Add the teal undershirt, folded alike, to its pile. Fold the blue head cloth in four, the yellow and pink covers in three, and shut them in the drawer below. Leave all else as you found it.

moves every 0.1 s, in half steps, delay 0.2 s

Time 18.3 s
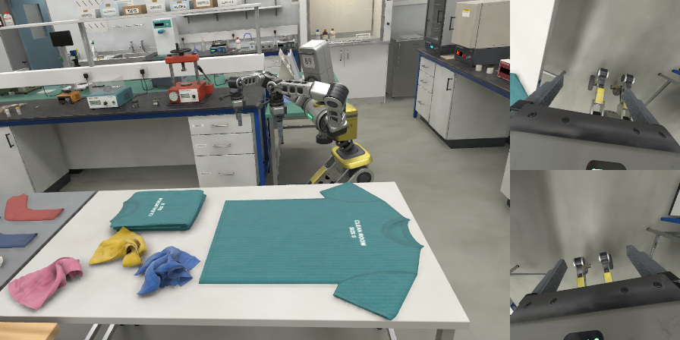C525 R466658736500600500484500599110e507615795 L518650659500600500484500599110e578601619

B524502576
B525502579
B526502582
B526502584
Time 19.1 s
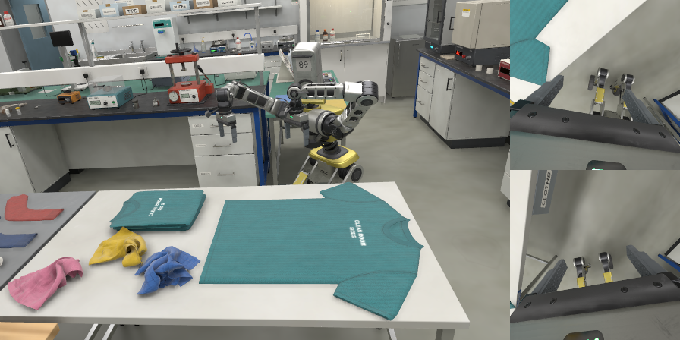C525 R457658671500600500441500581110e466615741 L537650625500600500441500581110e609601617

B526502583
B526502582
B525502580
B524502577
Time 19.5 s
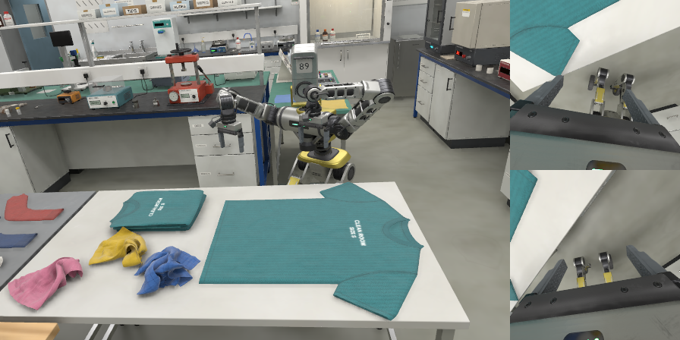C525 R464659636500600500423500564110e456615707 L554650612500600500423500564110e625601622

B523502573
L500500500 B522501570
B521501566
B520501561
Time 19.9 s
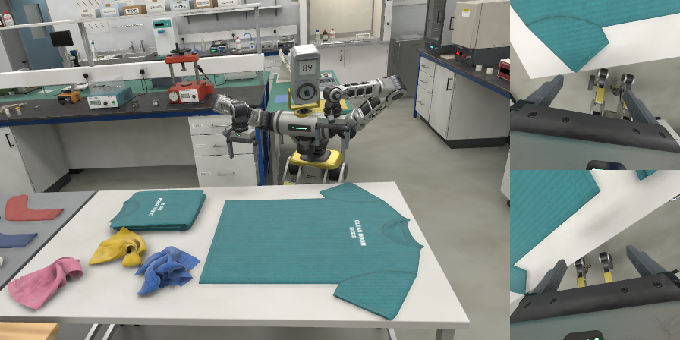C525 R479658606500600500410500544110e454615673 L572650604500600500410500544110e639601630

B518501555
B516501550
R498500502 B514501544
B512500538
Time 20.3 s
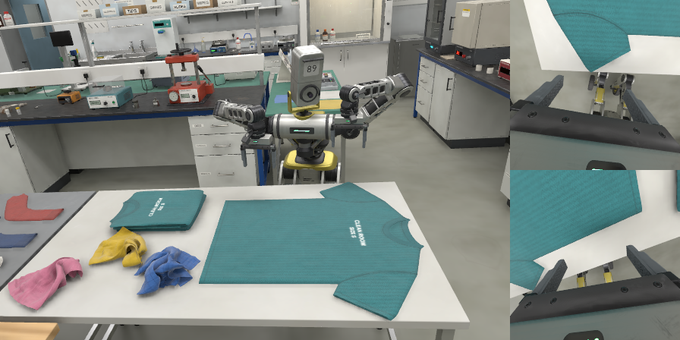C525 R495659586500600500404500527110e459615647 L587650600500600500404500527110e648601638

L498500500 B510500531
B508500525
B505500518
B503500512
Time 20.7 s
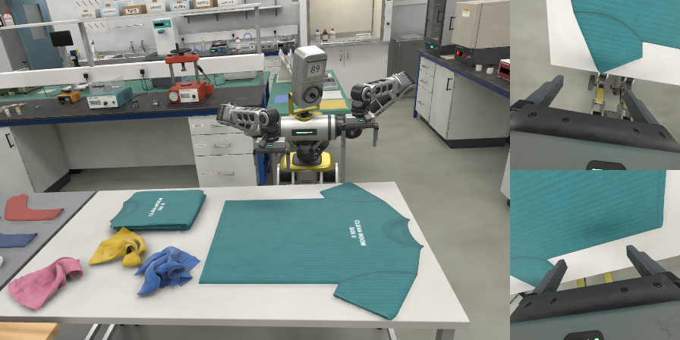C525 R507659574500600500401500515110e464615631 L597650599500600500401500515110e653601645

R498498502
hold
L498500500
hold
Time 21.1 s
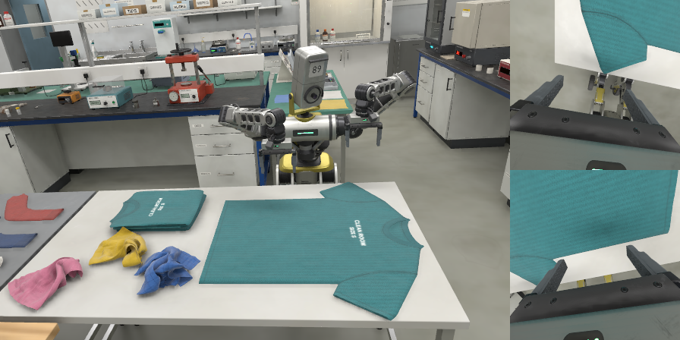C525 R512658571500600500401500511110e466615626 L600650600500600500401500511110e654601647

hold
hold
R500498500 L500498500
R500490500e500490500 L500490500e500490500
R500476500e500476500 L500476500e500476500
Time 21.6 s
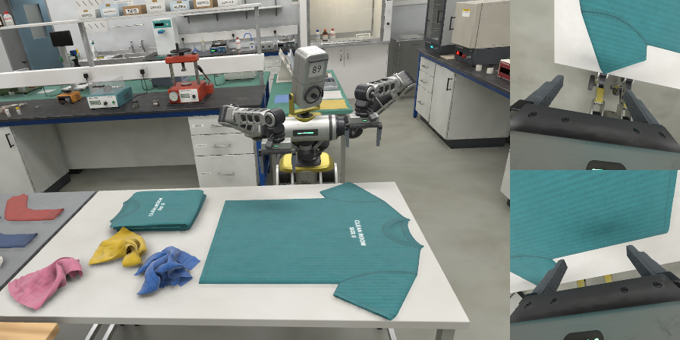C525 R511658571500600500401500511110e466615626 L600650600500600500401500511110e654600647

R500464500e500464500 L500464500e500464500
R500456500e500458500 L500456500e500458500
R500448500e502454500 L500448500e498454502
R500450500e502454500 L500450500e498454502
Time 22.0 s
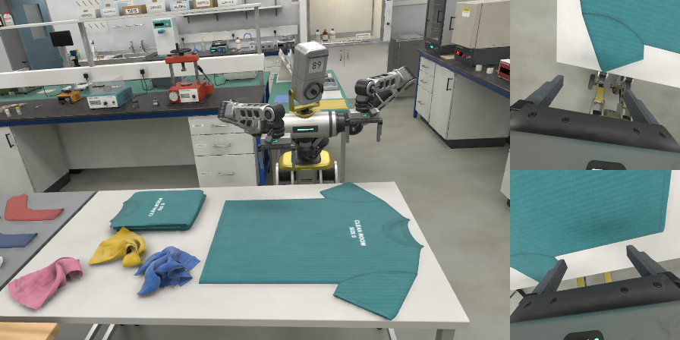C525 R511651571500600500401500511110e466608626 L600643599500600500401500511110e654594647

R500456500e502456500 L500456500e500458500
R500460500e500460500 L500460500e500460500
R500458500e500460500 L500460500e500460500
R500460500e500460500 L500460500e500460500
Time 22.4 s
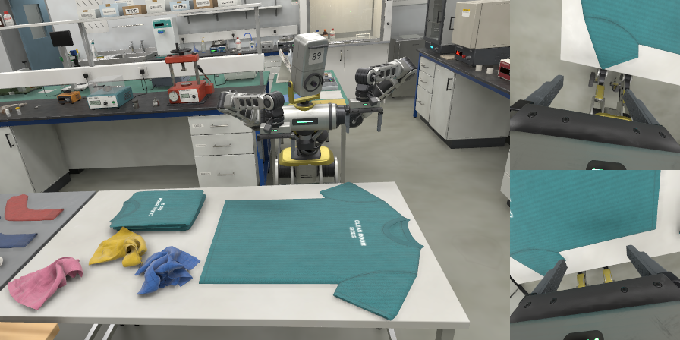C525 R511642571500600500401500511110e466601626 L600633599500600500401500511110e654586647

R500460500e500460500 L500460500e500460500
R500464500e500462500 L500462500e500460500
R500462500e500460500 L500460500e500460500
R500460500e500460500 L500460500e500460500
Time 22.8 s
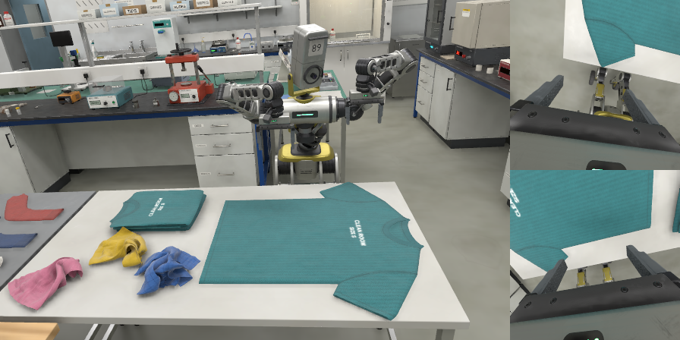C525 R511633571500600500401500511110e466592626 L600625599500600500401500511110e653578647

R500460500e500460500 L500460500e500460500
R500462500e500462500 L500462500e500460500
R500462500e500462500 L500462500e500460500
R500460500e500460500 L500462500e500460500
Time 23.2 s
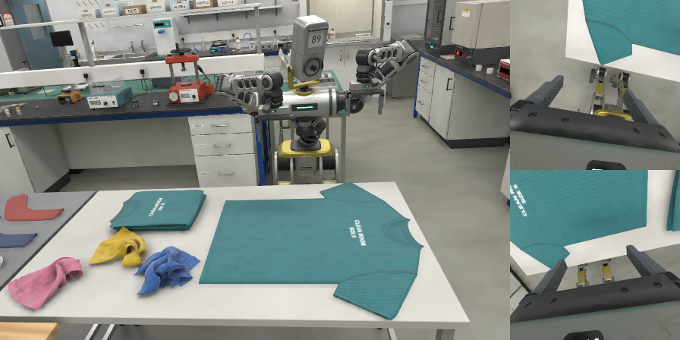C525 R511624571500600500401500511110e466583626 L600616599500600500401500511110e653569647

R500462500e500460500 L500462500e502460498
R500466500e498460500 L500466500e502460498
R500474500e496464499 L500474500e502464498
R500484500e498478500 L500484500e502478498
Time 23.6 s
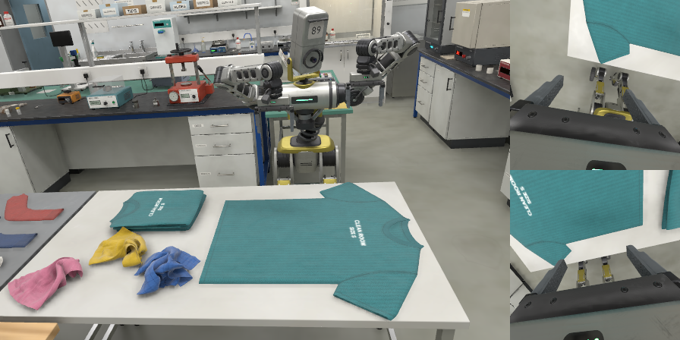C525 R511615571500600500401500511110e466573626 L600607599500600500401500511110e654558647

hold
hold
hold
hold
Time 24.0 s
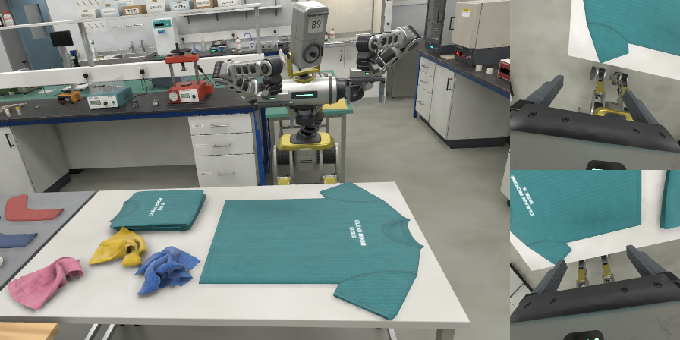C525 R511614571500600500401500511110e465570626 L600605599500600500401500511110e654555647

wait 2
R504500501500502498500
R509504504503504493500
R515508507505506487500
R520508510508508479500
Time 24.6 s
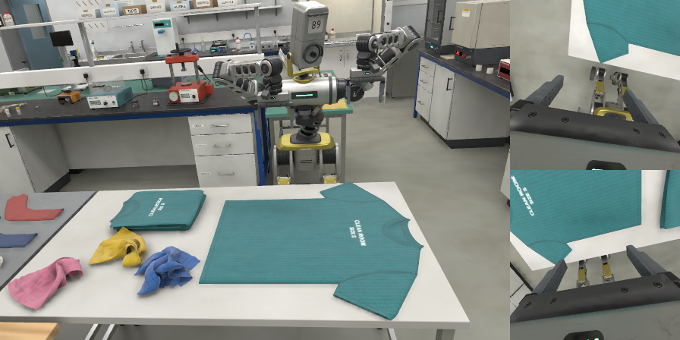C525 R512613571500600500401500512110e466570626 L600605599500600500401500511110e654556647

R528508514509512473500
R533506517512516470500
R539502520517520465500
R542496523522524459500
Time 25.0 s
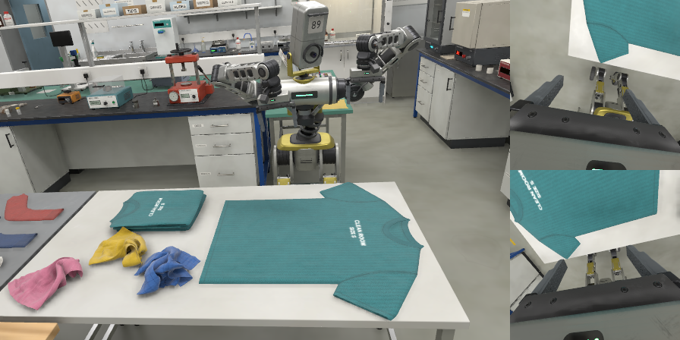C525 R517615574518598506403516520110e461574626 L600605599500600500401500511110e654555647

R544490523525528454500
R544478523530532451500
R540466524537534448500
R533452521546536444500
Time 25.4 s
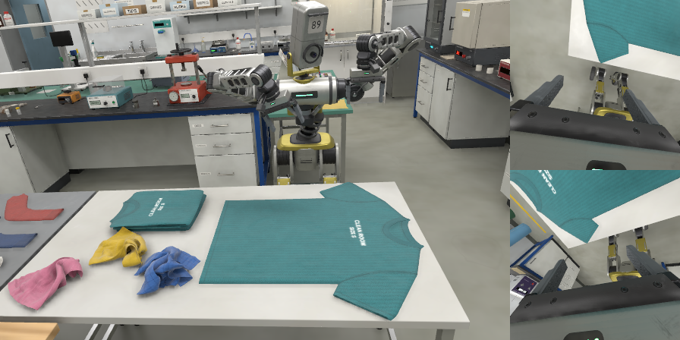C525 R525615578544589514415536539110e456580626 L600605599500600500401500511110e654555647

R524438515552538443500
R511426508558540442500e457554520
R495416503565540439500e454562526
R474408495571538436500
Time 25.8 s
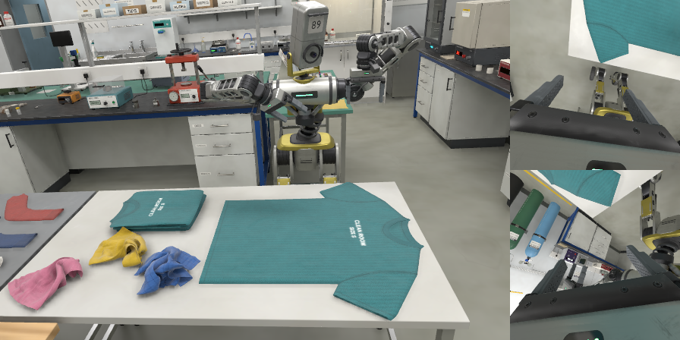C525 R532605582579557521448546572110e448589629 L600605599500600500401500511110e654556647

R452404485578534436500
R431404476584530435500
R410408468589526432500e457552553
R391416465593520430500e460548559
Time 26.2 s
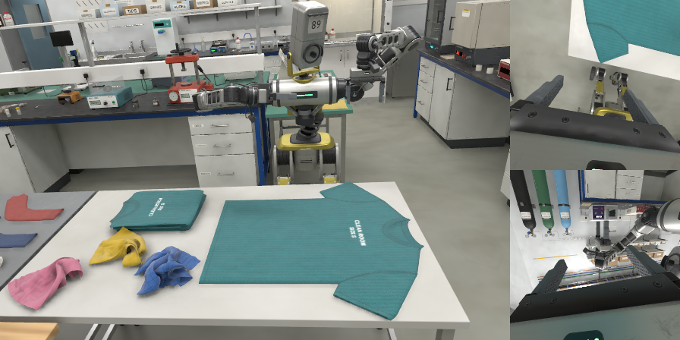C525 R527585581599506511488514598110e438600636 L600605599500600500401500511110e654555647

R373430463593514428500e462542568
R361444463594508427500e466534571
R352460463595502423500e469524575
R349478469593498420500e472516580
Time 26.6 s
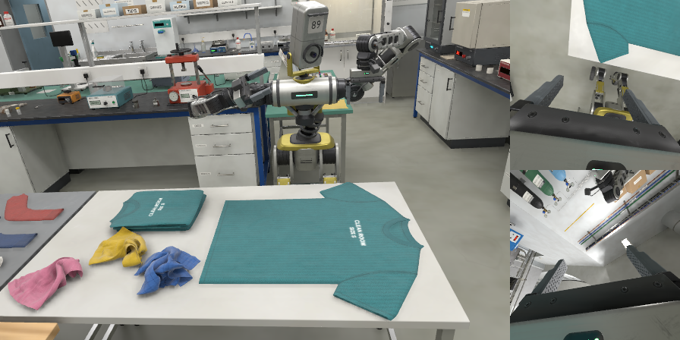C525 R501566573586454477492444582110e428612652 L600605599500600500401500511110e654555647

R354494474589494418500e479512577
R363510482586490415500e483502578
R376524488582486414500e487488579
R393536495580486414500e491478578
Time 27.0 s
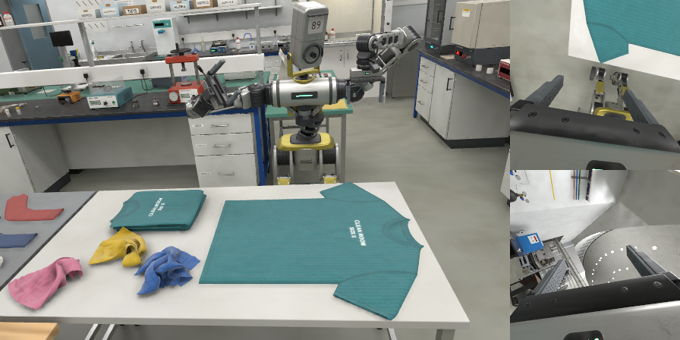C525 R473562567558440444454420538110e423614665 L600605599500600500401500511110e654556647

R410546501578486411500
R429558507578488411500
R447572512582490412500e505450566 Le500502500
R464584517585496417500e509440559 Le502500498
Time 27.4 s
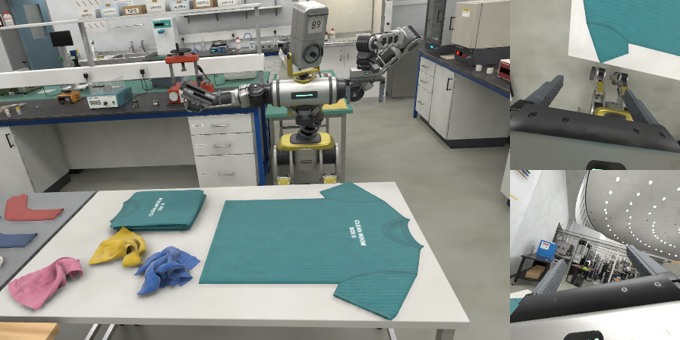C525 R449570566530456415410458490110e421609682 L600605599500600500401500511110e654556647

R477590522585502429500e513434547
R485590526580510446500
R488584532573514461500
R480574539566518474500
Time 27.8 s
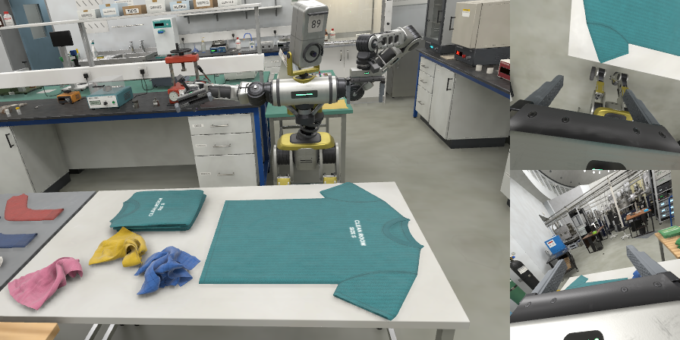C525 R440587570517501402405527483110e423597695 L600605600500600500401500511110e654556646

R475568544562520484500
R472558548557520491500
R470548551552520496500
R469540555549522499500e511468498
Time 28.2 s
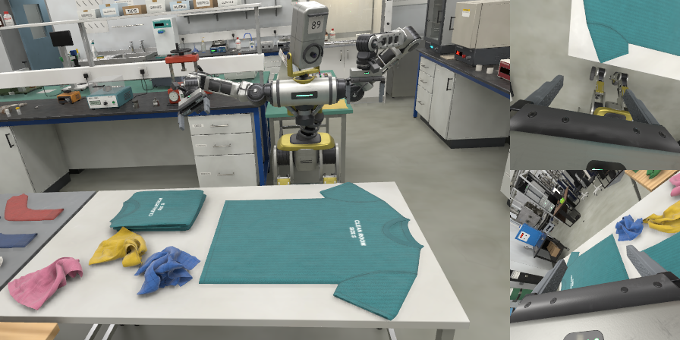C525 R437603578510546412414548515110e425588697 L600605600500600500401500511110e654556646

R471534557547522501500e507476495
R473526556543522500500e507476493
R475518556540522502500e507476493
R479512555536520503500e508478491
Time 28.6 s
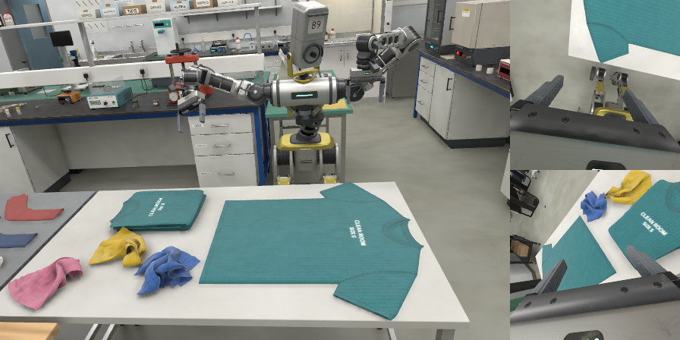C525 R430613591497577436420537548110e428580697 L600605599500600500401500511110e654556646

R482506551532520502500e507480493
R485502548530520504500e508482491
R487500544528518503500e508482491
R490498539524514505500e505486493
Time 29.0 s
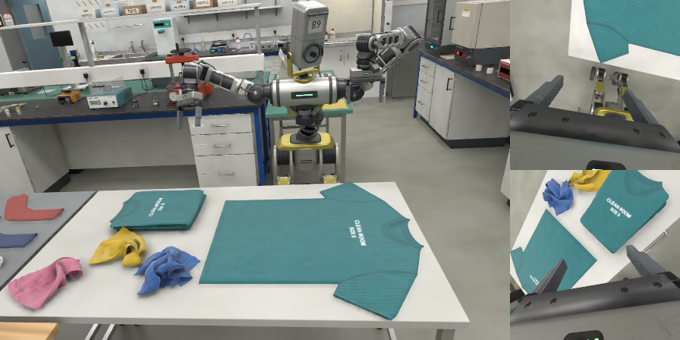C525 R425615602488590459429521567110e430576696 L600605599500600500401500511110e654556646

R491494535520512504500e505488493
R494494529516512503500e505490495
R495496524514510503500e503490494
R497496518512508502500e503492494
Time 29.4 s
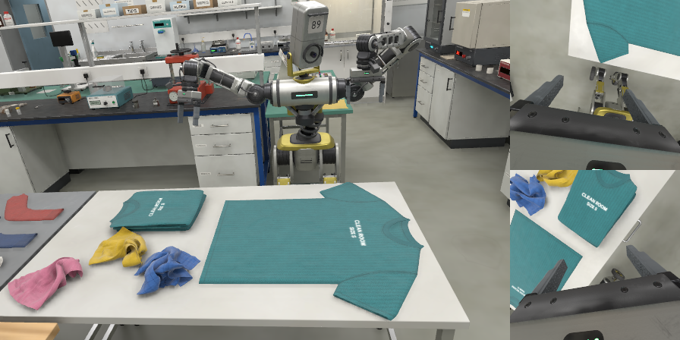C525 R423614609482595475436508576110e431574695 L600605599500600500401500511110e654556646

R497496514508504502500
R498498508504502501500
hold
hold
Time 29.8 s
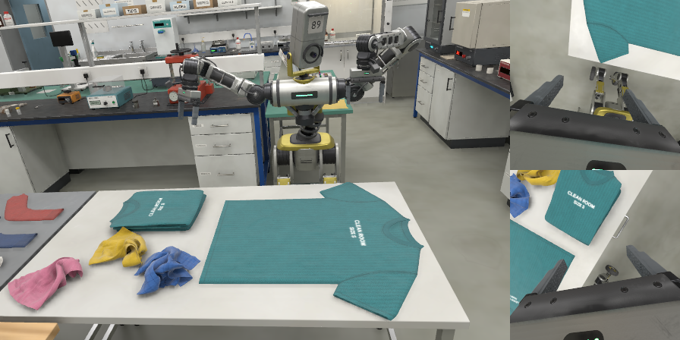C525 R423613614479596484440500580110e431572694 L600605599500600500401500511110e654556646

hold
R505506493502494498500 L501506494500504500500
R509510487502486498495 L503514486500510500495
R514516478502476498500 L506522479500516500500
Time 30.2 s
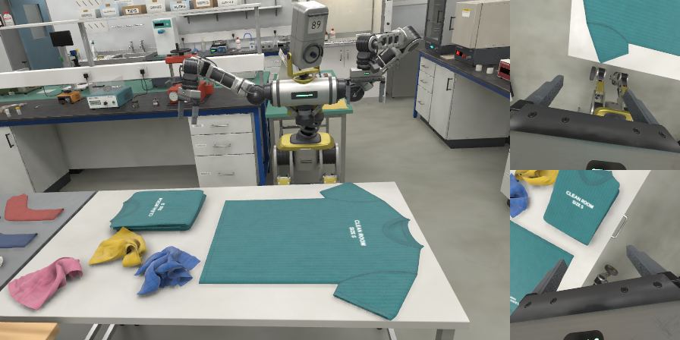C525 R423613614479597485440500580110e431572694 L600605599500600500401500512110e654556646

R519520473504468499494 L507526473500520500494
R520522471506466499500 L508528471500522500500
R520522471504466499497 L508528471500522500497
R520522471505466497500 L508528471500522500500
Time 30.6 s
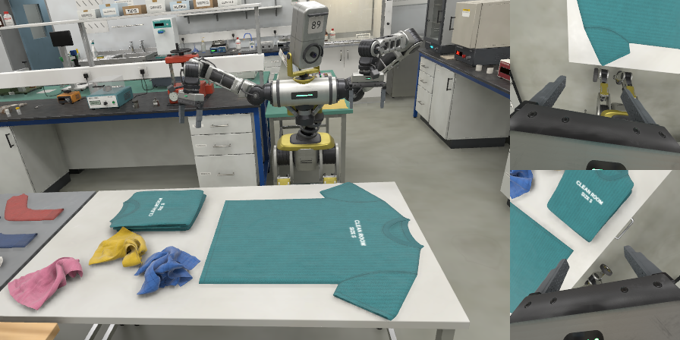C525 R426617609483597484426498567102e431573690 L601610595500600500403500524102e655558643

R519522473505464497497 L508528471500522500497
R519522473504466499500 L508530471500522500500
R519522473504466499496 L508528471498522500496
R519522473504466499500 L507528473498522500500
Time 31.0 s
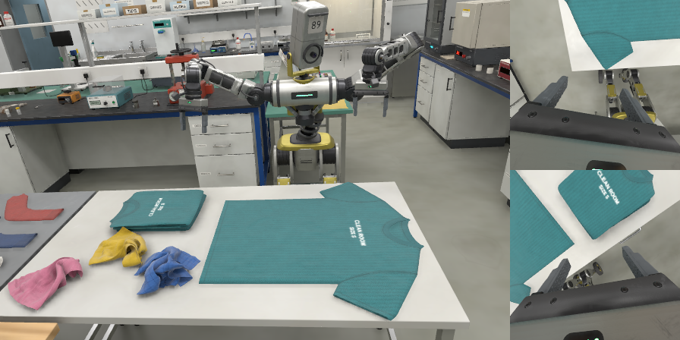C525 R430622603489598484411497546096e430573684 L603616588500600500408500540096e655561639

R519522473505466497497 L507528473500522500497
R519524473505466497500 L507528473500522500500
R519524473504466499497 L507528473500522500497
R519524475504466499500 L507530473500522500500
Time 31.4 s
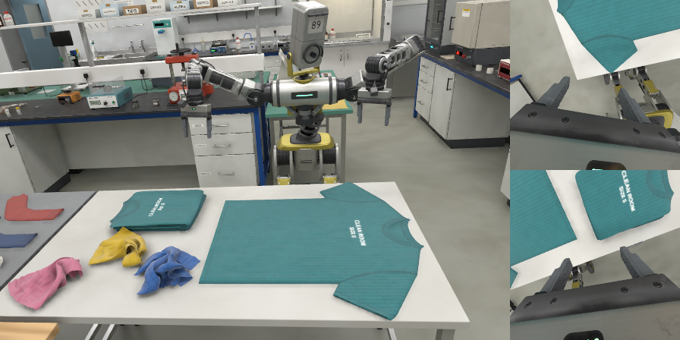C525 R435627597495599486402498519089e430573676 L604623582500600500417500556089e654564633

R519522475504466499496 L507530473500522500496
R517524475505466497500 L507528475500522500500
R517524475505466497497 L507528475498522500497
R519524477504466499500 L507528475498522500500
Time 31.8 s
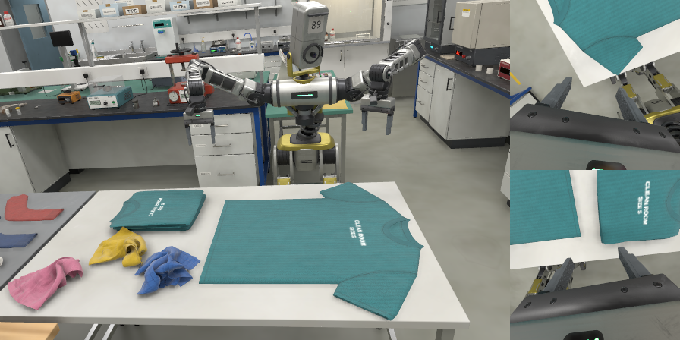C525 R439632592499599489400498496082e431572671 L606629577500600501427500568082e654567630

R519524477504466501500 L507530475500522500500
R517524475504466501500 L507528475500522500500
R515526474502466500495 L507528475500522500495
R515526476500466502500 L507528475500522500500
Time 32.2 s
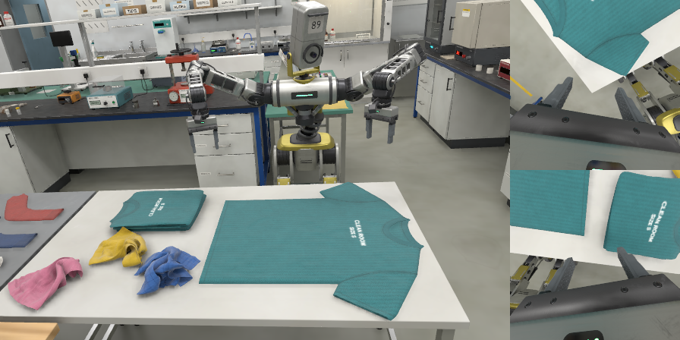C525 R443638586502600493405500468079e434573661 L607636570500600500441500580079e653571625

R517526477502466502500 L507530475500522500500
R517524475502466502500 L507530475500522500500
R515526474502466502494 L507530477500522500494
R515526476502466502500 L507528477498522500500
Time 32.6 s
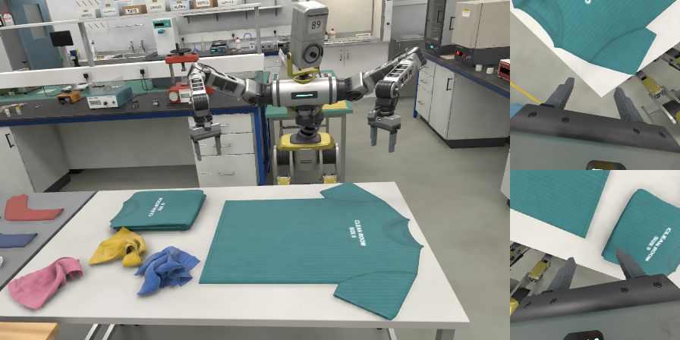C525 R447643581502600495417499444074e436574654 L609642565500600501455500589074e652574622

R514526478502466502500 L507528477498522500500
R515526476500466502500 L507530477500522500500
R515528476500466500495 L507530477500522500495
R515528476502466500500 L507528477500522500500
